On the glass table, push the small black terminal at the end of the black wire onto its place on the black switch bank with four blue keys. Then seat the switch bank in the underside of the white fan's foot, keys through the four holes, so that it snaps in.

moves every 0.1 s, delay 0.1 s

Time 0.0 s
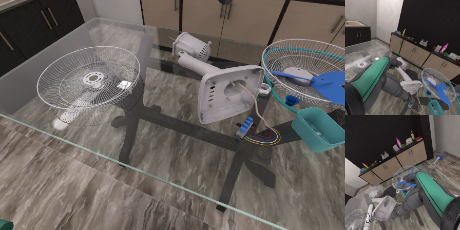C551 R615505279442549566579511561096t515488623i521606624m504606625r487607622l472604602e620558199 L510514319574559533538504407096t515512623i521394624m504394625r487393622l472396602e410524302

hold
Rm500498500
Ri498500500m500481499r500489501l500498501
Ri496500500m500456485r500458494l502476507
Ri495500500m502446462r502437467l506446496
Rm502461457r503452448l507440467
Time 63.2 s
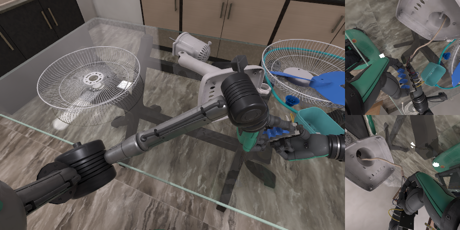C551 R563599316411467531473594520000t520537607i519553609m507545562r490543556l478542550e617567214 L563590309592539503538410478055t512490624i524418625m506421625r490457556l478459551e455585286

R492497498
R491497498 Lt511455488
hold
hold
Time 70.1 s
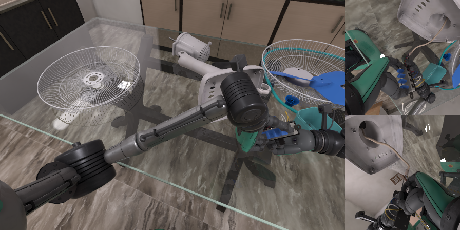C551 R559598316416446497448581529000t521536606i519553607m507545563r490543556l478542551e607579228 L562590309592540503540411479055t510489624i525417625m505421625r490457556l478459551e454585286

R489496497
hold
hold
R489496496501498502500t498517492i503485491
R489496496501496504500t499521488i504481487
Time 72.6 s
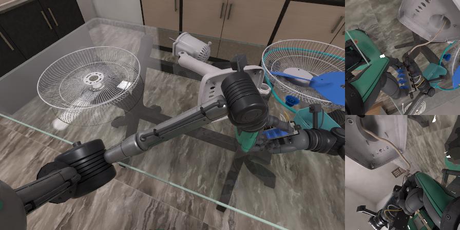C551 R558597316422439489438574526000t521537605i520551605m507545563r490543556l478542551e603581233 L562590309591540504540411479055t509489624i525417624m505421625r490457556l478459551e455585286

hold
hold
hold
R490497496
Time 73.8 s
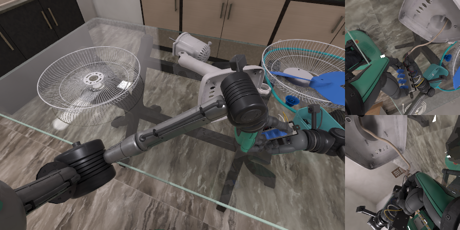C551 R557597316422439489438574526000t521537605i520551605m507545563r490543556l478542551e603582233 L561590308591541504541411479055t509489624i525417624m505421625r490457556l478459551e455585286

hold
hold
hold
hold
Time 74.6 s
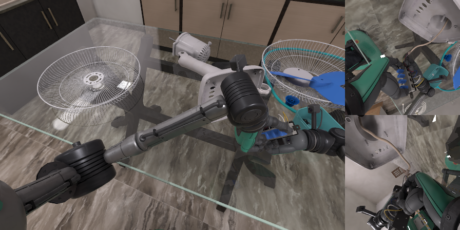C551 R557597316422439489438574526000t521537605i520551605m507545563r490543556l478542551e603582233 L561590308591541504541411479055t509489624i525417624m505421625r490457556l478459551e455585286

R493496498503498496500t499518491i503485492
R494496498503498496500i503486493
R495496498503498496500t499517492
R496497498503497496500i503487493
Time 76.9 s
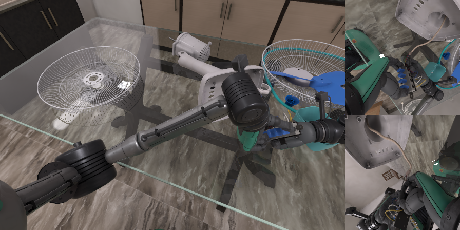C551 R561598316414453479449581530000t520537606i519552607m507545563r490543556l478542551e605578237 L563590309592539503539410478054t510489624i526417625m506421625r490457556l478459551e455585286

R500498500t499507497i502493497
R500498500t499506497i501494497
R500498500
Ri499495497
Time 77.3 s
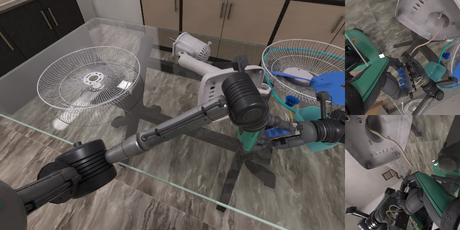C551 R562598317414453479449581530000t518537606i520552608m507545563r490543556l478542551e605577237 L563590309592539502538410478054t510489624i526417625m506422625r490457556l478459551e455585286

Rt500505498m500499500
Ri501495498m500499501r500499501l500499501
hold
R498499498500500499500m500500501r500499501
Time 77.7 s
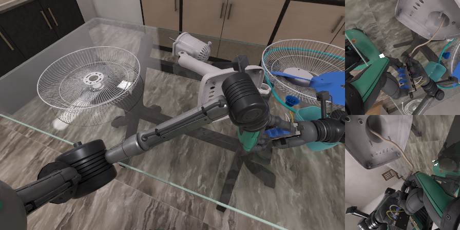C551 R562598317414453479449581530000t518537606i519553608m507545564r490543556l478541551e605577237 L563590309592539502538410478054t510489624i526417625m506422625r490457556l478459551e455585286

R499498497501501497500m500500501r500500501l501500501
R499498497501502496500r500500501
R499498497500501497500m500500501
R499498497500501497500t500504498
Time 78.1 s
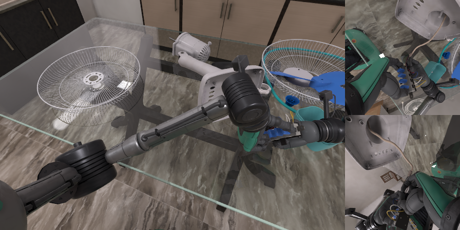C551 R562598316412457480453583531000t518537606i519553608m507545565r490542558l478541552e606577236 L563590308592539502538410478054t510489624i525417625m506422625r490457556l478459551e455585286

R498498497501501497500l500500501
R498499497501501498500
R498499498
hold
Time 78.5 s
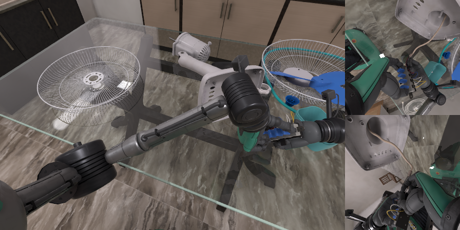C551 R562598316410460482456584532000t518537606i519553608m507545565r490542558l478541553e608576234 L563590308592539502538410478054t509489624i525417625m506422625r490457556l478459551e455585286

Lt510456488m500517496
hold
hold
hold
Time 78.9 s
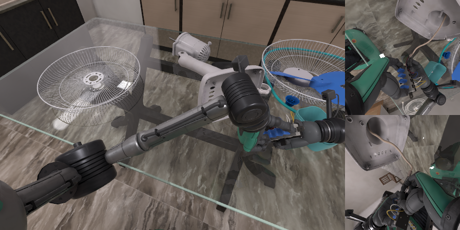C551 R562598316410460482456584532000t518537606i519553608m507545565r490542558l478541553e608576234 L563590308592539502538410478054t510489624i525417625m506422625r490457556l478459551e455585286

hold
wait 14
R498498499497499498500t500505498i501494497m500500501r500499501
R498498499494498496500t500507497i501492496m499500500r500500499l501500499
R498498499493497495500m500500499
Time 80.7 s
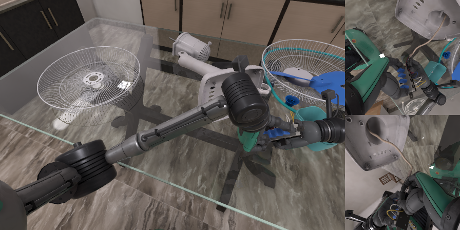C551 R562598316410461482457585530000t518537606i519553608m507545565r490542558l478541553e608576234 L563590308592539502538410478054t510489624i525417625m506422625r490457556l478459551e455585286

R497498498493497495500t500507497m500500498r500501498l500500498
R497498498494497495500l500501499
R498498498494497495500
R498498499493497495500
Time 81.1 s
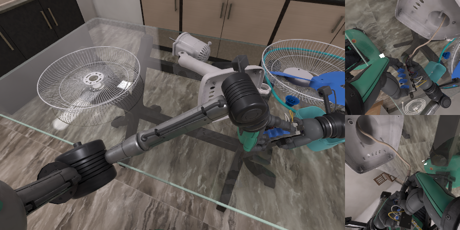C551 R562598316408465482462590520000t518538606i519553608m507545564r490543557l478541552e609574236 L563590309592539502538410478054t511489624i525417625m506422625r490457556l478459551e455585286

R497498499493498495500
hold
R498498499499499499500
hold
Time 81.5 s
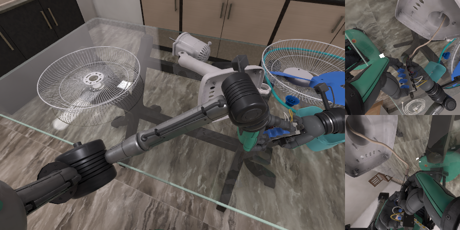C551 R561598316406470482467594511000t517538606i519553608m507545564r490543557l478542552e610572237 L563590309592539502538410478054t511489624i525417625m506422625r490457556l478459551e455585286

Lt507456487m500516495
R497498499t501508496i502491495
R496498499500499500500t502513493i503487492
R494498498501498500500t502514493i503486492
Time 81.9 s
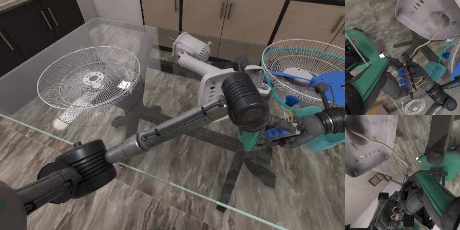C551 R561598316406470482467594511000t517538606i519553608m507545564r490543557l478542552e609572238 L563590309592539502538410478054t510489624i525417625m506422625r490457556l478459551e455585286

R493497498501497500500m500501499
R492497498501497500500l500500499
R492497499
R491497498501497500500
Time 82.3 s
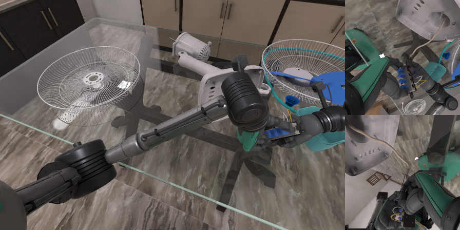C551 R560598316407470479468594511000t517538605i519552607m507545563r490543557l478542551e609572239 L563590309592539502539410478054t510489624i525417625m505422625r490457556l478459551e455585286

R491497498
R490497498501497501500
hold
R492497497 Lt508457488m501518494
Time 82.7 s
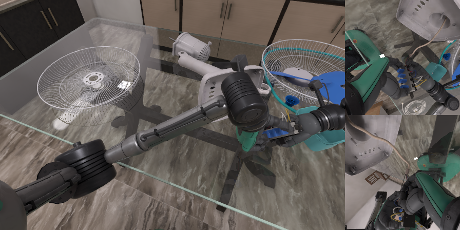C551 R559598316408471476467594511000t517538605i519552607m507545563r490543556l478542551e608572240 L562590309592540503539411479054t510488624i525417625m505421625r490457556l478459551e455585286

hold
hold
R491497497e503498498
R490497497
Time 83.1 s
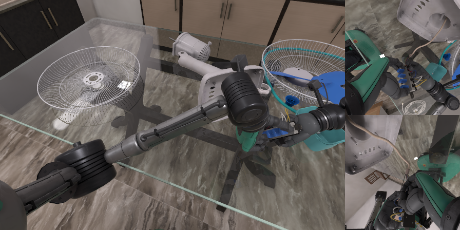C551 R559598316408470475467594511000t517538605i519552607m507545563r490543556l478542551e608572240 L562590309592540503540411479055t510488624i525417625m505421625r490457556l478459551e455585286

R489496496
R488496496
R487496496
R487496495
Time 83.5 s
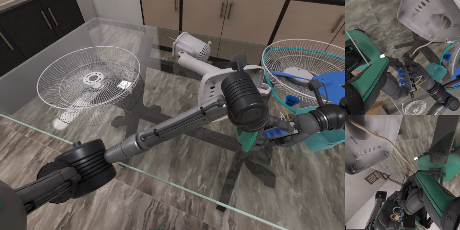C551 R559598315408471476467594511000t517538605i519552607m507545563r490543556l478542551e609571240 L562590308591540503540411479055t511488624i525417625m505421626r490457556l478459551e455585286

hold
hold
hold
R487496496
R486496495
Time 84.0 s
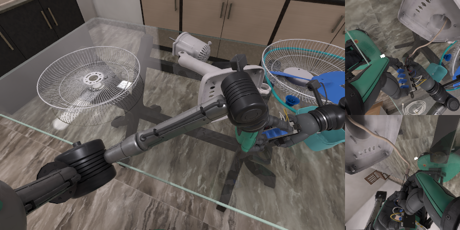C551 R558598315408471476467594511000t517538604i519552606m507545563r490543556l478542551e609571240 L561590308591541504540411479055t511489624i525417625m505421626r490457556l478459551e455585286

R485495495
R485495495
R485495494
R484495494
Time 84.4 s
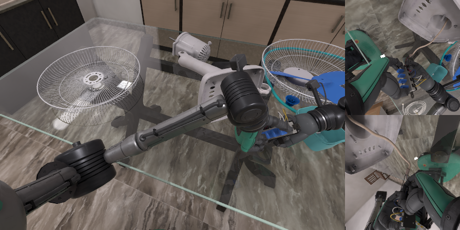C551 R557598315408471476467594511000t518538604i519552606m507545563r490543556l478542551e609572240 L561590308591541504541411479055t511489624i525417624m505421626r490457556l478459551e454585286

hold
hold
hold
R488496496
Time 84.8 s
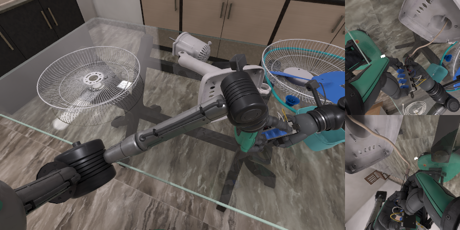C551 R557598315408471475467594511000t518538604i519552606m507545563r490543556l478542551e609572239 L561590308591541504541411479055t511489624i525416624m505421626r490457556l478459551e454585286

R491496497t503518491i504482490
R493497497t503522488i504479487
R495497498
R496498499
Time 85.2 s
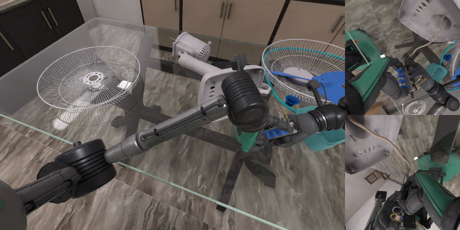C551 R558598315408471475467594511000t518539604i519552606m507545563r490543556l478542551e609572240 L562590308591541504541411479055t511488624i525416624m505421626r490457556l478459551e455585286

R497498499t503522487i504479486
R499498499
R500498500
R501499500
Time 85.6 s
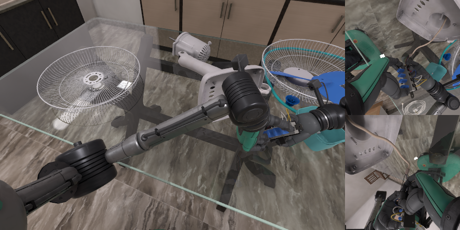C551 R560598316408471475467594511000t517539604i520552607m507545563r490543556l478542551e608571241 L562590309592540503540411479054t511488624i525417625m506422625r490457556l478459551e455585286

R502500500
R500499500
hold
hold
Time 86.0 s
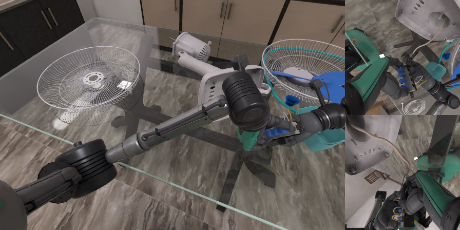C551 R561598316408470475467594511000t516539605i519552607m507545563r490543556l478542551e608571242 L563590309592539503539410478054t511488624i526417625m506422625r490457556l478459551e455585286

R495498498
R492497497
R490497496
R489497496
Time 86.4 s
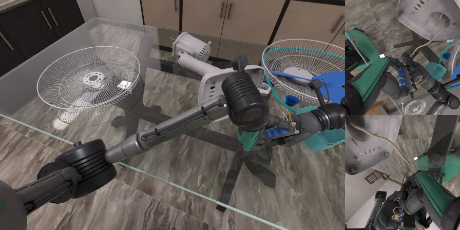C551 R560598316408471475467594511000t516539605i520552607m507545563r490543556l478542551e608571241 L563590309592540503539411478054t511488624i526417625m506422625r490457556l478459551e455585286

R487496496
R486496495
R485495495
R483495494
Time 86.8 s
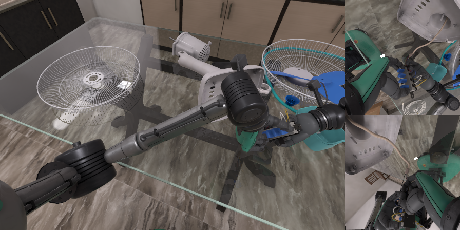C551 R558598315407471476468594511000t516539604i520552606m507545563r490543556l478542551e609572240 L562590308591540503540411479055t511489624i525417625m505422625r490457556l478459551e455585286

R482495494
R481494493
hold
R483495494
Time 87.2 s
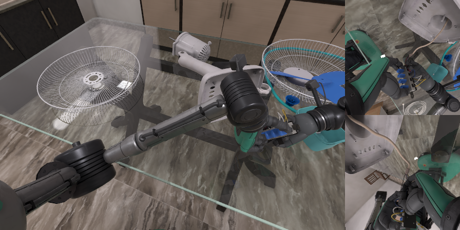C551 R557597315407471475468594511000t517539603i520552606m507545563r490543556l478542551e609572239 L561590308591541504541411479055t510489624i524417624m505421626r490457556l478459551e454585286

hold
hold
R488496496t504520490i504480488r500501499
R491497497t503516493i503483491
R494497497t503514494i503486493
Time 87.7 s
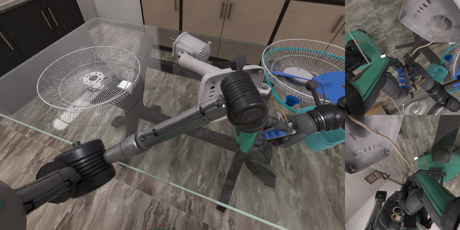C551 R557597315408471475467594511000t517539603i520552606m507545563r490543556l478542551e609572240 L561590308591541504541411479055t510488624i524416624m505421626r490457556l478459551e454585286

R496497498t502512495i502487494
R497498499t502511496i502489495
R499499499t502510497i502489496
R500499500i501490496
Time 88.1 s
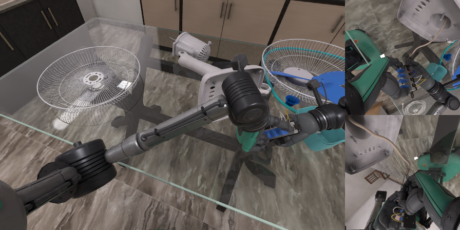C551 R559598316408470475467594511000t517538604i520552606m507545563r490544556l478542551e608572241 L562590308591540503540411479055t511488624i525416624m505421625r490457556l478459551e455585286

R501499500t502509497
R500499499i501491496
hold
Rt502509497
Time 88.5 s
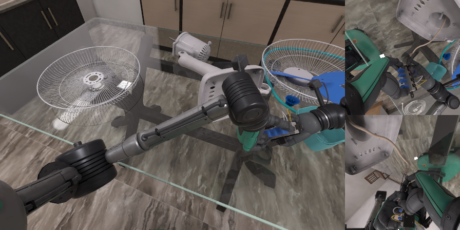C551 R560598316408470475467594511000t517538605i521552607m507545563r490544556l478542551e608572241 L563590309592540503539411479054t511488624i525416625m506422625r490457556l478459551e455585286

hold
hold
hold
hold
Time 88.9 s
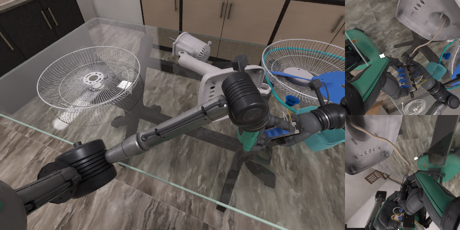C551 R560598316408470475467594511000t517538605i520552607m507545563r490544556l478542551e608572241 L563590309592539503539410478054t511488624i526417625m506422625r490457556l478459551e455585286

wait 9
Rt502508497
hold
hold
hold
hold
hold
hold
R496497499500500496500 L501500501500502495500
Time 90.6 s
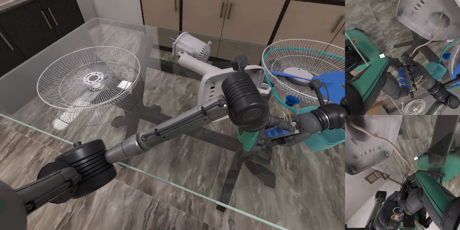C551 R560598316408470475467594511000t517538605i520552607m507545563r490544556l478542551e608572241 L563590309592539503539410478054t511488624i526417625m506422625r490457556l478459551e455585286

R496496500500501493500 L499499501500503492500
R495495500501502490500 L497498501500503489500
R495495500501503488500 L496498502501504487500
R495494500501503487500 L496498502501504486500
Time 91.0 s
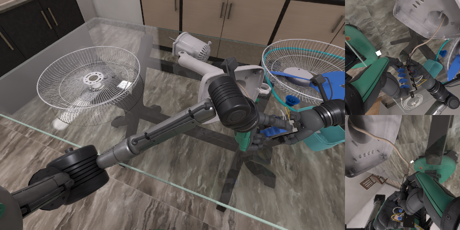C551 R560597317404482477479597512000t517538606i520552607m507545563r490544556l478542550e610570240 L561589309596528500528407478054t512488624i526416625m506422625r490457556l478459551e450587284

R495494501500503486500 L496498502500504485500
R495493501500503485500 L496497502501505483500e476507487
R494493501501503485500 L495498502501505483500
R494494501501503485500 L495497502501505483500
